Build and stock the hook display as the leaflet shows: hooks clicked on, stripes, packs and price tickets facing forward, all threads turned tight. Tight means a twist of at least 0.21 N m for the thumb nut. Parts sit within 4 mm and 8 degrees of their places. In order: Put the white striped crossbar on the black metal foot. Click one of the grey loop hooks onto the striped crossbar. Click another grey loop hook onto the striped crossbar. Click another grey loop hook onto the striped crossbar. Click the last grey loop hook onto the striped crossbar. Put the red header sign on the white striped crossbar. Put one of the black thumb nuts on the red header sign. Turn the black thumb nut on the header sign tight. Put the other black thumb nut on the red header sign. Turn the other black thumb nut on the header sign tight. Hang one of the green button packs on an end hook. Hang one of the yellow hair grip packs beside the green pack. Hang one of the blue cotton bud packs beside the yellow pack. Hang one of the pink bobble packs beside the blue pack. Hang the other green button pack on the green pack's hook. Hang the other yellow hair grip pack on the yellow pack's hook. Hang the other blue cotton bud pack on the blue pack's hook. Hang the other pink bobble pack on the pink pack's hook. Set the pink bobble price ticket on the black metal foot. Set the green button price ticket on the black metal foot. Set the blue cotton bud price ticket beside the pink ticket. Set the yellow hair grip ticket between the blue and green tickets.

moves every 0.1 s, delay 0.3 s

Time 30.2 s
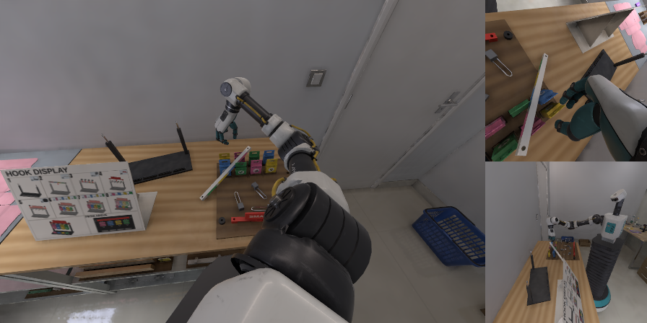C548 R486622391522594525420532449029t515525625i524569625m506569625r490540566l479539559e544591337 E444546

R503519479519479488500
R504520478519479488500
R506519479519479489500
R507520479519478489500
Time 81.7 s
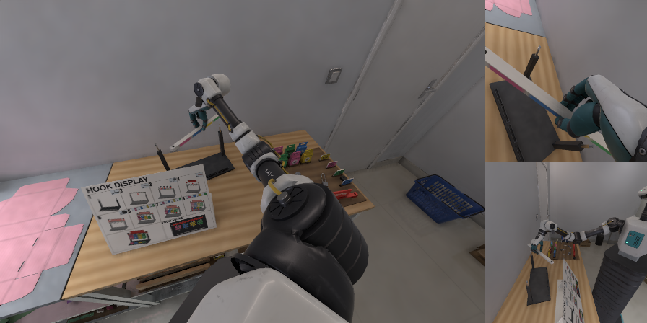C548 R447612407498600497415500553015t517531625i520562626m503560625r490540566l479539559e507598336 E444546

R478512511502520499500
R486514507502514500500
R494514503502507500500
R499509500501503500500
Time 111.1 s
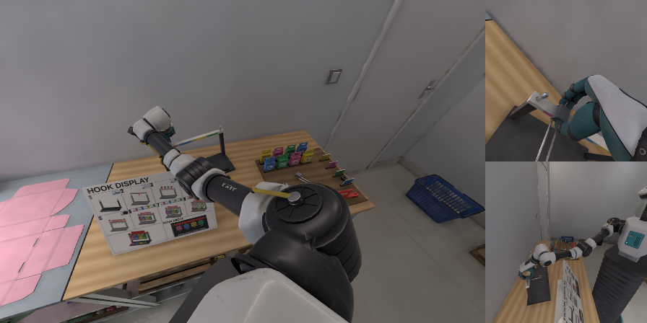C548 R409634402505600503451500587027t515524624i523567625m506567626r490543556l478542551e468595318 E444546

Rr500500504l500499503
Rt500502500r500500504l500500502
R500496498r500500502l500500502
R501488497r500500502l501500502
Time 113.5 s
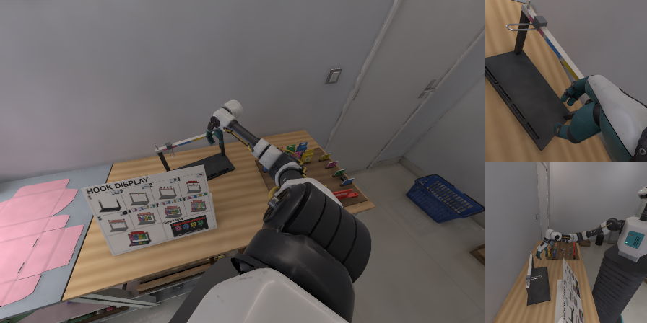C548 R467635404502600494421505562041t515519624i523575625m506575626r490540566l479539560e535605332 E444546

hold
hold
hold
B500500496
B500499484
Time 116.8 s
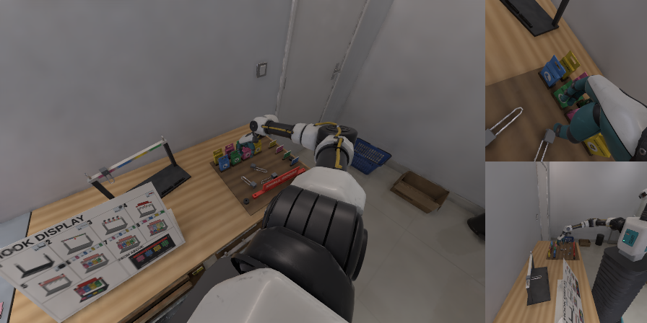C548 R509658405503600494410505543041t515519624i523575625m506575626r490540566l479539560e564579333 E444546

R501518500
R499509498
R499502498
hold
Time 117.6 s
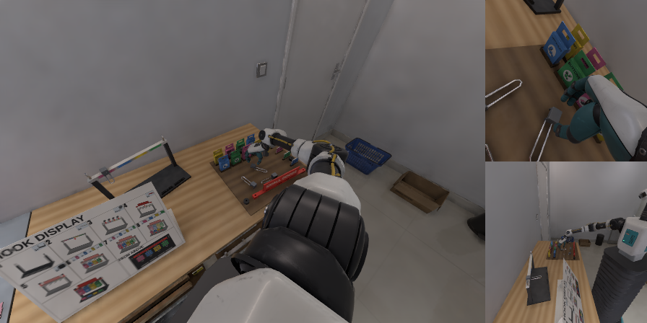C548 R515671408500600500409500542041t515519624i523575625m506575626r490540566l479539560e561591330 E444546

hold
R499497498
hold
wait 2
R499508498
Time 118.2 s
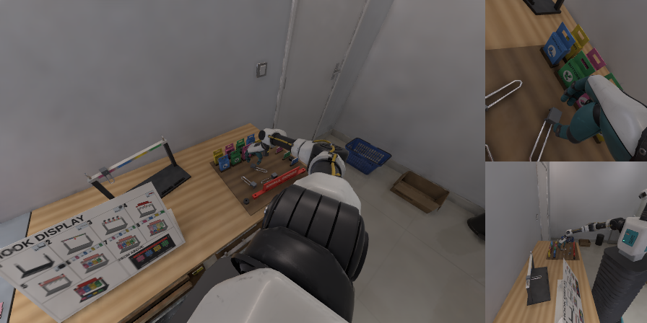C548 R515671408500600500409500542041t515519624i523575625m506575626r490540566l479539560e561591330 E444546

R499517497500500501500
R498518497
R499513498
R499507498
hold
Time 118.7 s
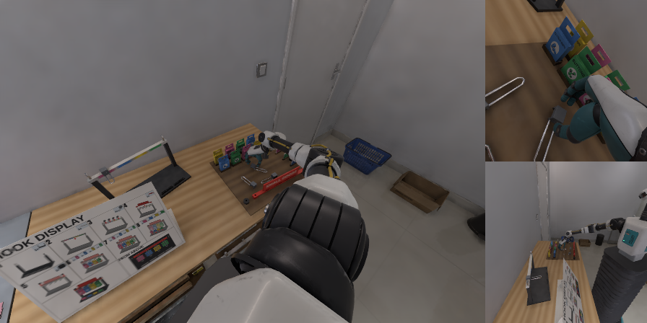C548 R515677408499600500409499542041t515519624i523575625m506575626r490540566l479539560e558596328 E444546

hold
hold
hold
Rt500511500i500489500m500489500
Rt501510498i500495499m500495498r500500499l500500499
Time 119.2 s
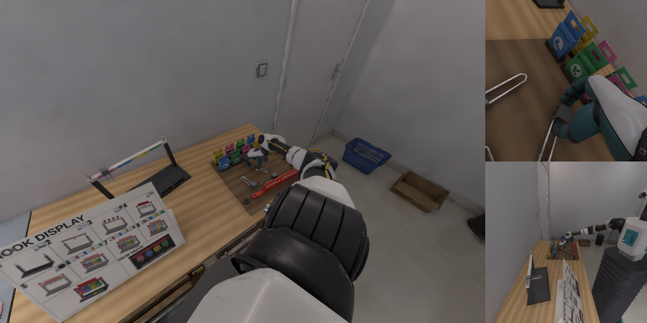C548 R515679408499600500409499542041t515519624i523575625m506575626r490540566l479539560e556598328 E444546

Rt500504500i500496500m500496500r500500501l501500500
Rt500503500i500496500m500495500r500500501
Rt501507498i500495499m500495499r500500499
Rt502524492i499487496m500488495r500500497l500500498
Rt504537484i498482494m499483492
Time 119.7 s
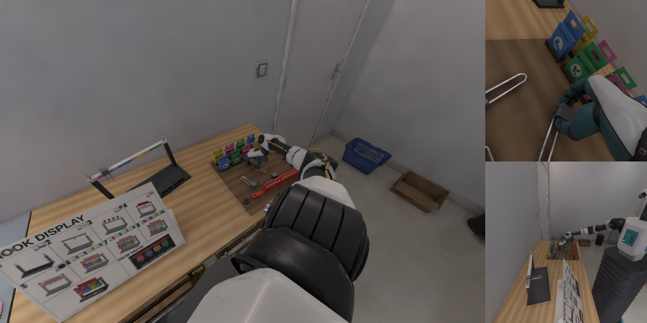C548 R515679408499600500409499542027t515526624i523568625m506569625r490540566l479539559e556598328 E444546

Ri498482494r500500497l500500497
R499492498t504535484i497481494m499482493r500500497l501500497
R499481498r500500497
R494470494498499499500t504532486i497483494m500484493r500500497l501501498
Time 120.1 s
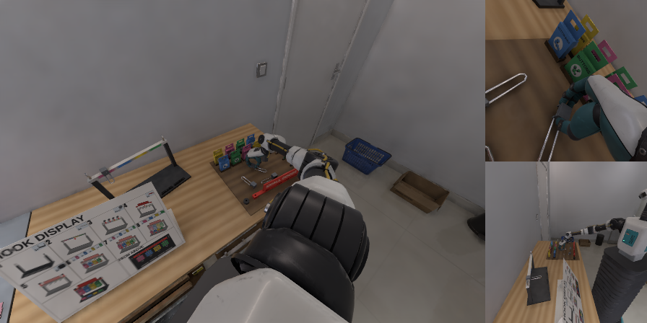C548 R515679408499600500409499542021t515530623i524566625m505566624r490540563l479539557e556598328 E444546

R486465486495498498500t503527489i498485495m500486494r500500497l500500498
R476461481493498497500t502523492i499487496m500488495l500500498
R466457482492499497500t502521493i499488496m500489496r500501497l500500498
R458457487494501498500t501519494i499489497m500490496l500501498
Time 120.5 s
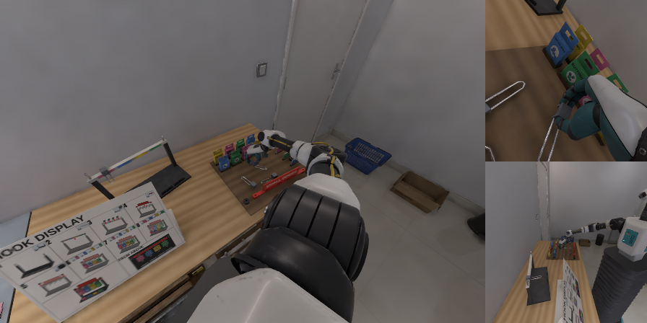C548 R512669405501600497409502541021t515530623i523566625m506566625r490540560l479540554e562589330 E444546

R453458492496502500500t501518494i499490497m500491496
R450464496498504501500t501517495m500492497r499501499l500501499
R449469498500505501500i499491498l500501499
R450474499501506501500t502519494i499490497m500491497r499501499
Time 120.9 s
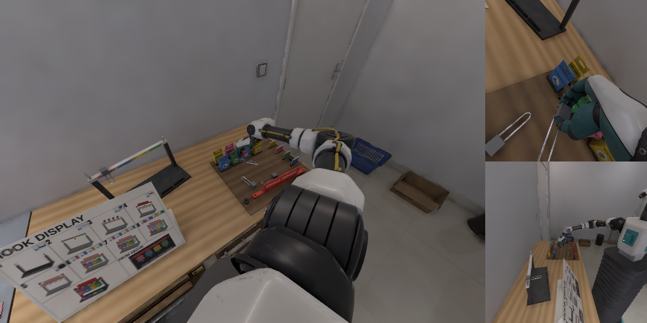C548 R496652400504599489409508541021t515529624i523566625m506566625r490541557l479540552e562582333 E444546

R455479500501506501500t502521493r500502499
R460483500501505501500
R468486500501504500500i498490497m499490496
R479490500501503500500t502521493i498489497
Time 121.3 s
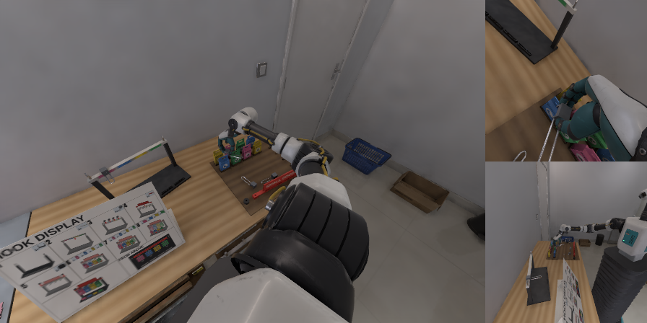C548 R476641400501599488413507548022t515529624i524565625m506566625r490542556l478541551e547598333 E444546

R490494499
Rt502522493
hold
hold
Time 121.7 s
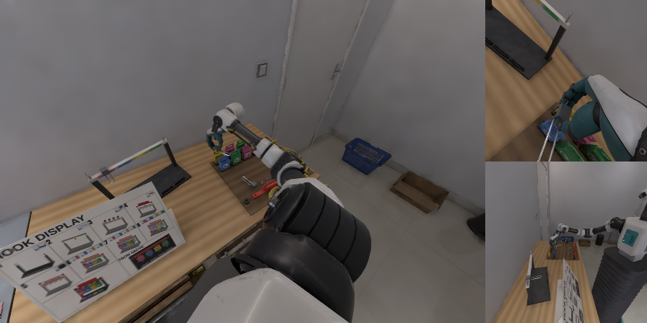C548 R466638400500599489415506552021t515529624i523565625m506566625r490543556l478541551e537604332 E444546

hold
hold
R500499499
Rt502520493
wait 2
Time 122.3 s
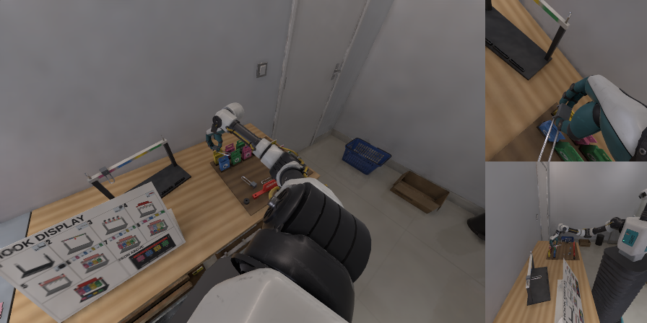C548 R466638400500599489415506552021t515529624i523566625m506566625r490543556l478541551e537604332 E444546

B501502505
B504509519
B508518536
B511524548
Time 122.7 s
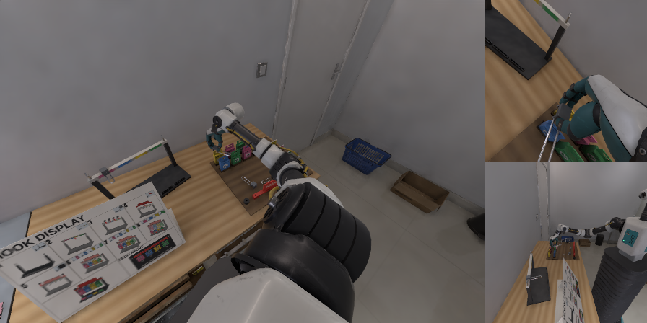C548 R466638400500599489415506552021t515529624i523566625m506566625r490543556l478541551e536604332 E444546

B511524548
B510520540
B506511522
hold
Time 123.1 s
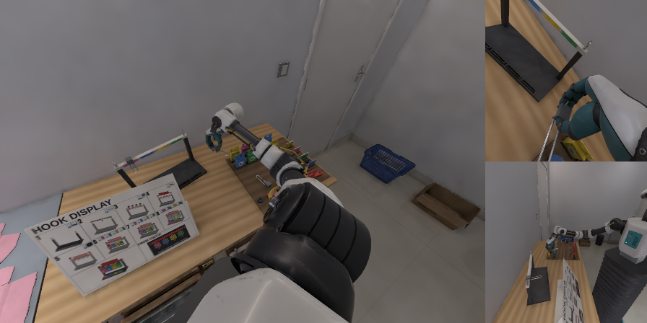C548 R466638399500599490415506552021t515529624i523566625m506566625r490543556l478541551e537604332 E444546

hold
hold
hold
hold
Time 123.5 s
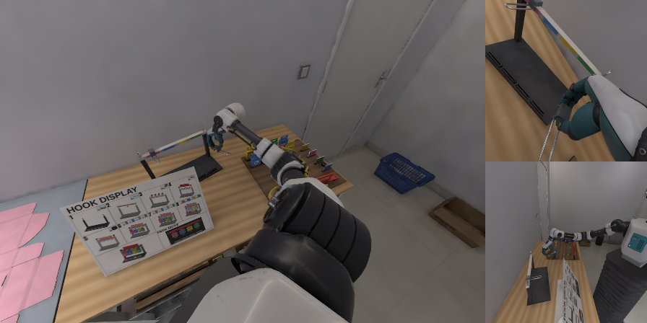C548 R468638401500599489415506552021t515529624i523566625m506566625r490543556l478541551e538603333 E444546

hold
hold
hold
hold
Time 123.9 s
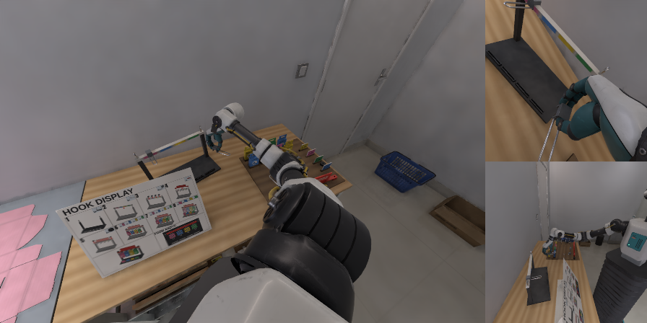C548 R466638400500599490415506552021t515529624i523566625m506566625r490543556l478541551e537604332 E444546

hold
R488494498501502500500
R475489498501504500500
R462485497501505500500
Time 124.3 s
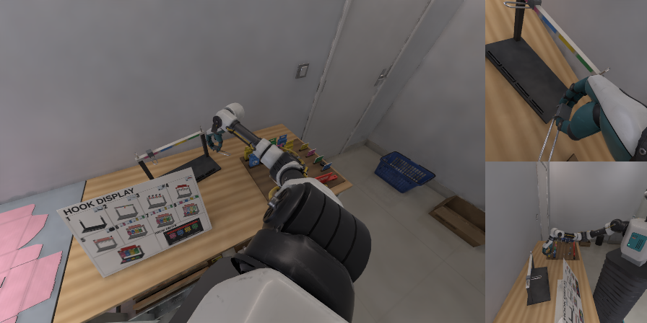C548 R466638400500599489415506552021t515529624i523566625m506566625r490543556l478541551e536604332 E444546

R453482498502507500500
R446479498503508499500
R441477497503509499500
R439476496503510499500
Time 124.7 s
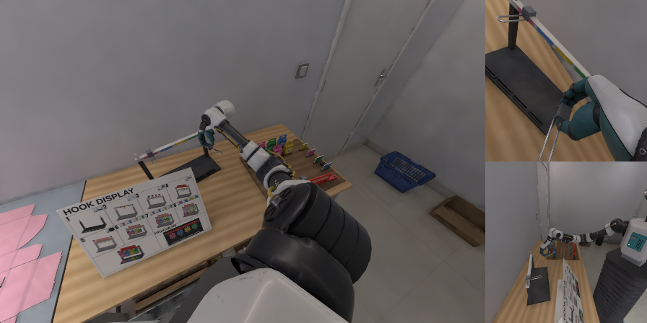C548 R452633400499600491419504559021t515529624i523566625m506566625r490543556l478541551e519609331 E444546

R439478495504510499500
R442483496504509499500
R446491498504509499500
R454498499504507499500
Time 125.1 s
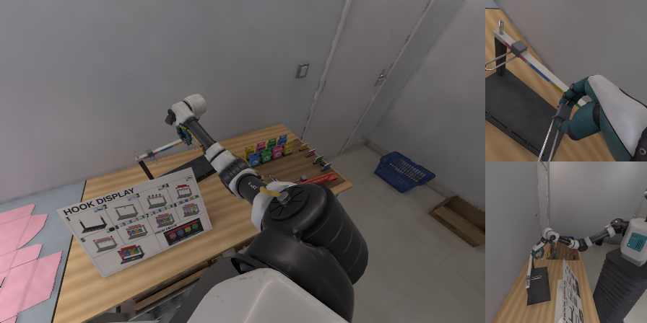C548 R427624400499600495428503570021t515529624i523566625m506566625r490543556l478541551e488605325 E444546

R462504499504506500500
R478511499
R492515499
R500510499
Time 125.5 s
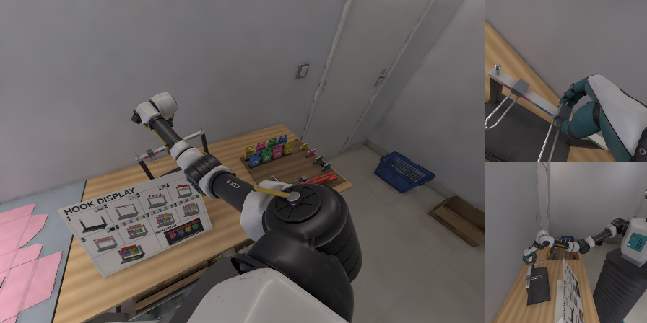C548 R407623400500600499436501577021t515529624i523566625m506566625r490543556l478541551e470594320 E444546

R501503499
hold
hold
R500502498503499501500
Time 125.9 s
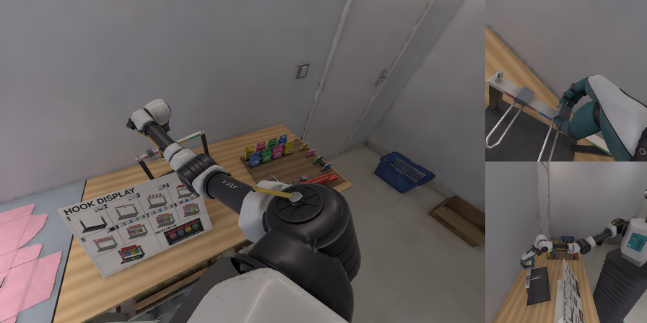C548 R405628400500600500437500577021t515529624i523566625m506566625r490543556l478541551e469593319 E444546

R500505498505499502500
R501506498504499501500
R501504498
R501504498
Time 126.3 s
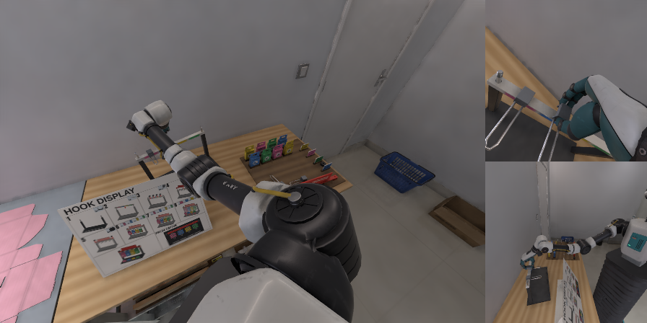C548 R404629400499600504436496577021t515529624i523566625m506566625r490543556l478541551e470596318 E444546

R500504498
R500504499
R500504499
R500501499
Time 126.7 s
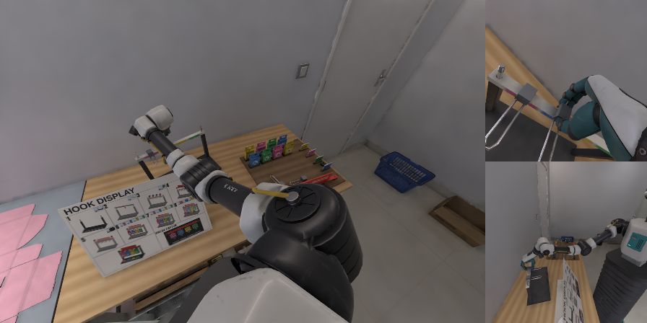C548 R404631400498600505436495576021t515529624i523565625m506566625r490543556l478541551e470598318 E444546

Rt502522493i499489496m500492497
hold
hold
R500499499
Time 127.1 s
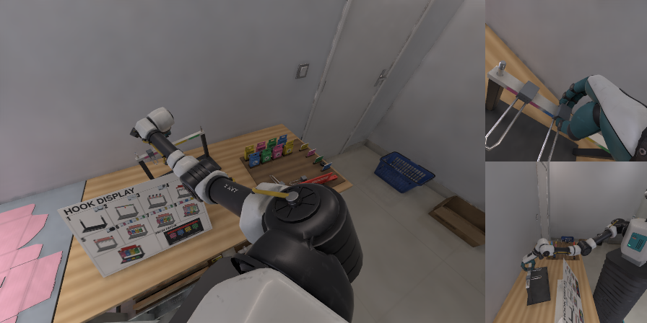C548 R404633400498600505436495576021t515529624i523565625m506565625r490543556l478541551e470598318 E444546

R500502499t502523492i498488496m500491497
R500504499
R500505499
R500507499
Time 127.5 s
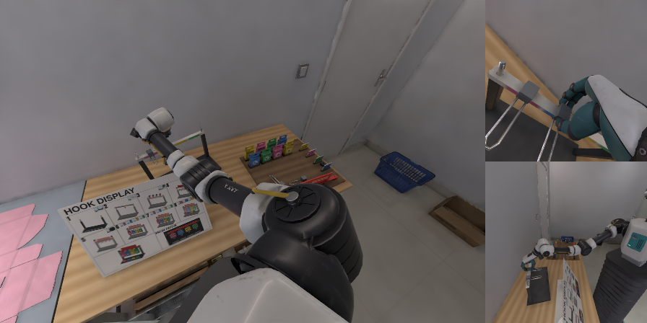C548 R404634400498600505436495577021t515528624i524565625m506565625r490543556l478541551e470598318 E444546

R500509499
R500511499t502524492
R500513499
R500515499t502525491i499488496m500491497
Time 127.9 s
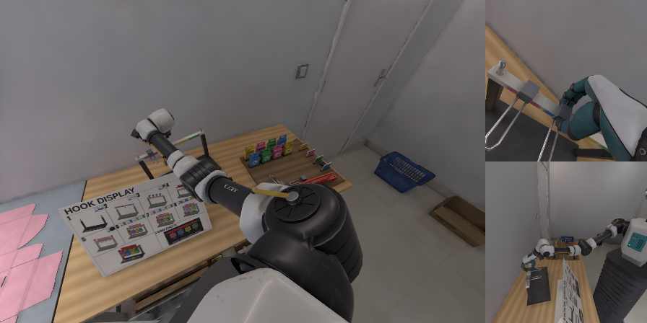C547 R404634401498600506436494576021t515528624i523565625m506565625r490543556l478541551e470598319 E444546

R500517499t503526491m499489495
R498500501500500500500t503527490m499488495
Rt503528490i498487496
hold
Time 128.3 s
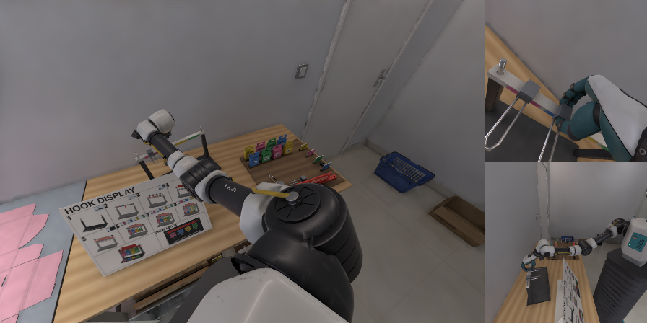C547 R403635402497600506436493576021t515528623i523565624m506565625r490543556l478541551e469598319 E444546

hold
hold
R499501500
R499499499500500500500t503528490i499489497m500490496
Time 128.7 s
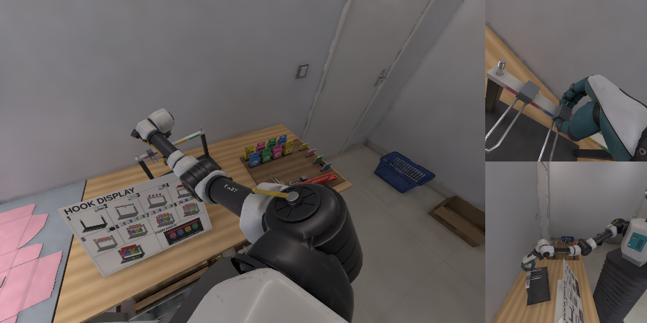C548 R404634401498600506436494577021t515527624i523564624m506564624r490543556l478541551e470598318 E444546

hold
hold
hold
Rt502527491
Rt501513497i499495499m500495498
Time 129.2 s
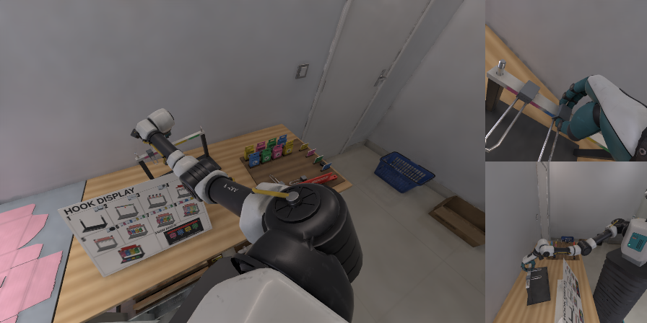C548 R404634401498600505436495577021t515528624i523564625m506564625r490543556l478541551e470598318 E444546

Rt500499500i500501500m500501500
Rt500498500i500502500m500502500
Rt500496500i500505500m500505500
R500499499t500493500i500509500m500509500r500499502l500499501
Rt500493500r500497504l500499503
Rm500506500r500498506l501497504
Rt500499500r500499504l501499505
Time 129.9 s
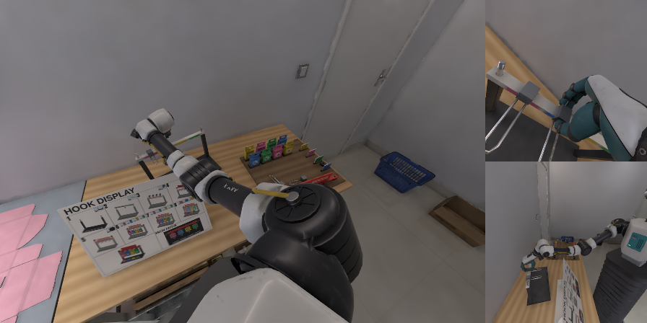C548 R404634401498600505436494577029t515523624i523567625m506567625r490543556l478541551e470598318 E444546

R501491498i500501500r500500502
R501480498r500500502l500500503
R512474501500504499500r500500502
R531477504499509498500r500500502l500500502
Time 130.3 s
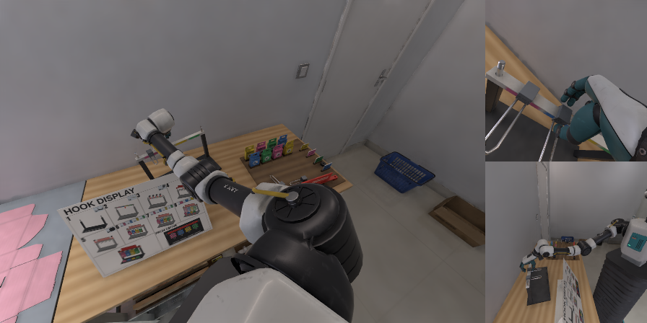C548 R404634400498600506436494577041t515518624i523574625m506575625r490541562l479539556e470598318 E444546

R549487505498514497500r500500502
R561495504497518497500r500500502l500500502
R566502501497519496500r500500502
R565507499497519495500
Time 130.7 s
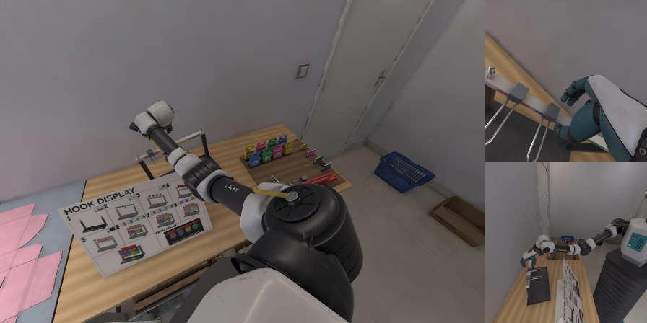C548 R413626402500600505443496582041t515518624i523574625m506575625r490541564l478539558e476601320 E444546

R565511498496520495500
R565513497496520495500
R566515496496519494500
R565516496497519494500
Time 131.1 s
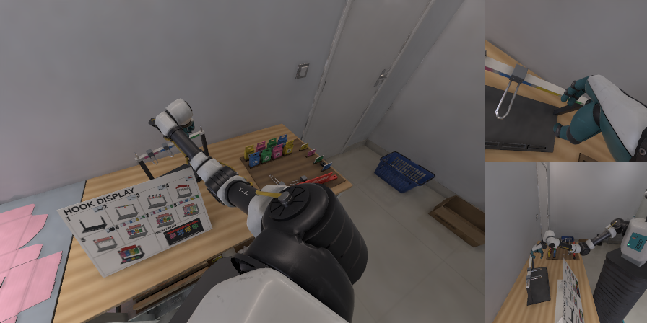C548 R439628403506600500467502594041t515518624i523574625m506575625r490541566l478539560e492612321 E444546

R564516495497519494500
R564517495497519494500
R565517494497519494500
R565517494497520494500
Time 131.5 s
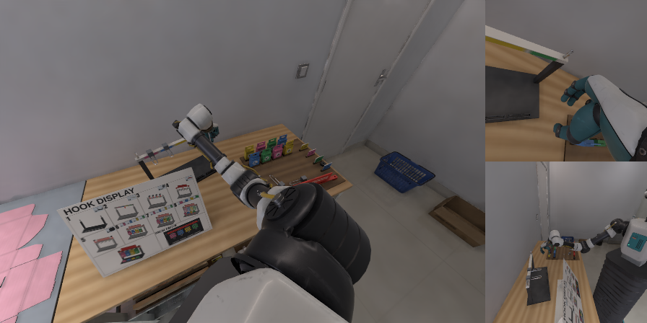C548 R467634401512599493495507600041t515518624i523574625m506575625r490541566l478539560e512617323 E444546

R563516494497519494500
R564517494497519493500
R564518494497520493500
R563518494497520493500
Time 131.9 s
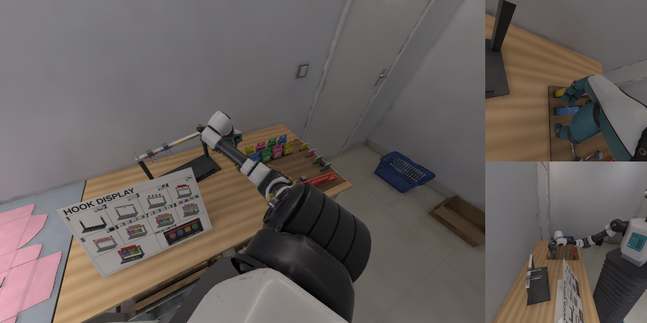C548 R494642399517597485524511597041t515518624i523574625m506575625r490541566l478539560e535614325 E444546

R562518493497519493500
R563518493498519493500
R564518493498520493500
R563517492498520494500
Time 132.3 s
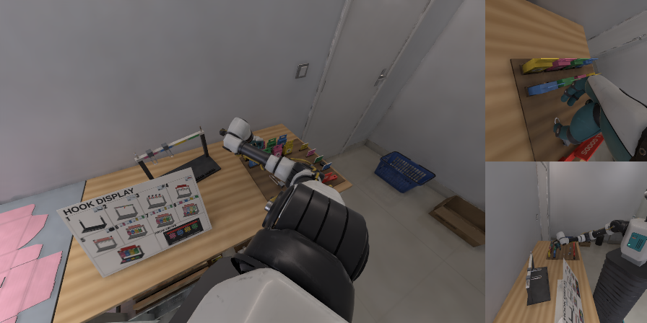C548 R521651396521595476551511585041t515518624i523574625m506575625r490541566l478539560e555603326 E444546

R564516490499519494500
R564515489500519494500
R561513488500518495500
R558512487500517496500
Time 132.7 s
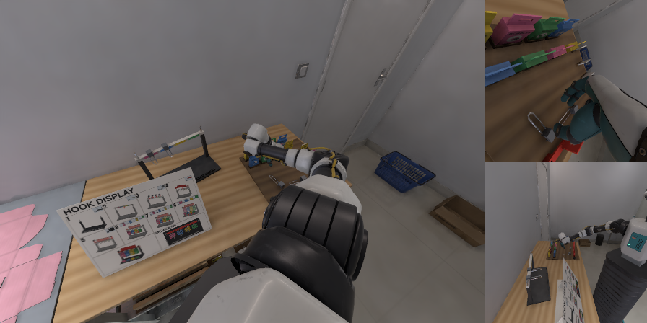C548 R548659393521592467574507567041t515518624i523574625m506575625r490541566l478539560e566589327 E444546

R552509487500515496500
R544507487501513497500
R529507491501508498500
R513512495
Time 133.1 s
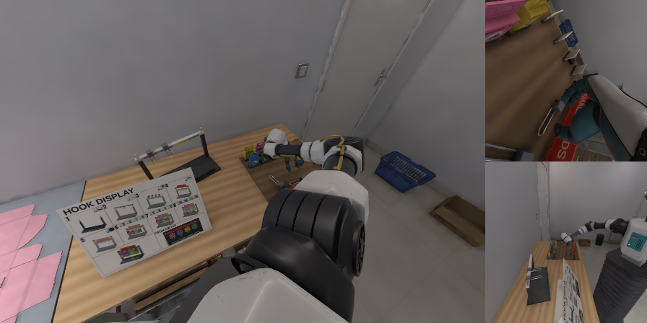C548 R573666388517591462589502545041t515518624i523574625m506575625r490541566l478539560e570581327 E444546

R501512496
R497505497
hold
hold
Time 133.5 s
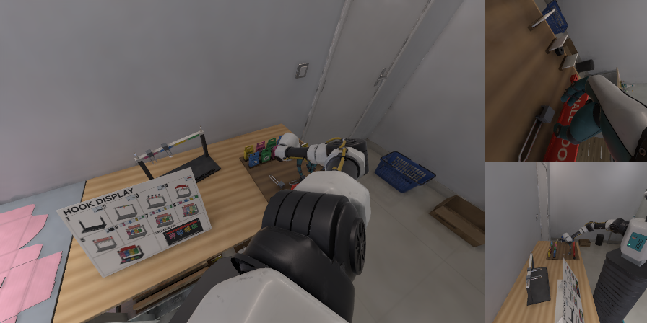C548 R583671386515591460593500536041t515518624i523574625m506575625r490541566l478539560e570588324 E444546

hold
hold
hold
R498497498
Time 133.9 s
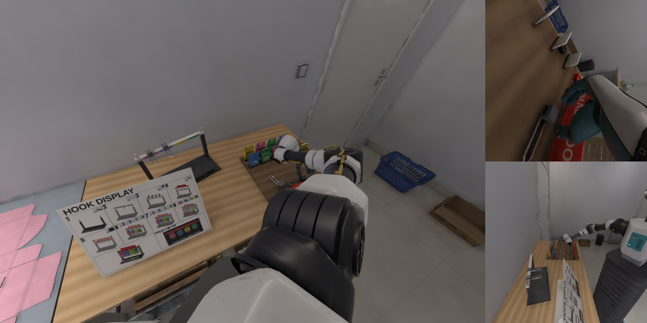C548 R583672386516591461593500537041t515518624i523574625m506575625r490541566l478539560e570589324 E444546

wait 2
R499498499
R500505498500501500500
R500513497501502500500
R499515497
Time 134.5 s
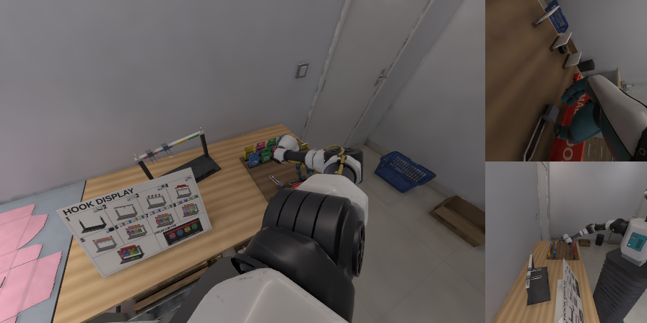C548 R583672386516591461593500537041t515518624i523574625m506575625r490541566l478539560e570590324 E444546

R499511498
R499505498
hold
R499498498
